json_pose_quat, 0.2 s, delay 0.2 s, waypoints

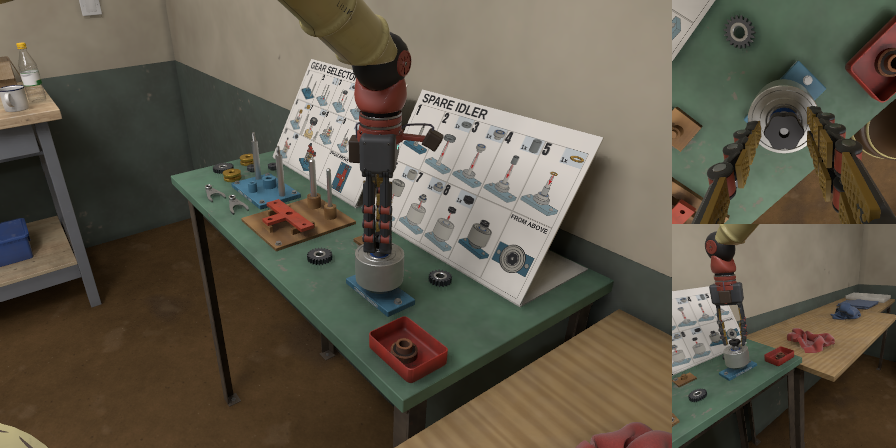R 734 -36 124, 0 0 -100, -92 -40 0, 47. Camera 67 -419 548, 72 51 -47, 56 -83 -3
{"arm": {"position": [0.734, -0.036, 0.124], "rotation": [0.002, 0.835, -0.550, -0.001], "gripper": 0.047}}

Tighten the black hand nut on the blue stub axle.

{"arm": {"position": [0.734, -0.035, 0.124], "rotation": [0.004, 0.941, -0.339, -0.001], "gripper": 0.033}}
